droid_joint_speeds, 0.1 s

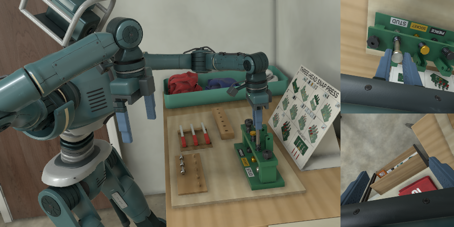R joints 129 57 -100 108 -62 105 -127, 383 -260 410, 0 0 -100, 0 100 0, 110. L joints 82 29 -74 72 79 -99 65, 565 181 215, 0 0 -100, -41 91 0, 21. Torso joints 422. Base. Camera 763 -889 735, -40 83 -39, 92 38 -12

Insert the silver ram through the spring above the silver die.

[0.00, 0.00, 0.00, 0.00, 0.00, 0.00, 0.00, 0.00, -0.09, 0.00, -0.02, -0.01, -0.06, 0.09, -0.01, 1.00, 0.000, 0.000, 0.000, 0.00]
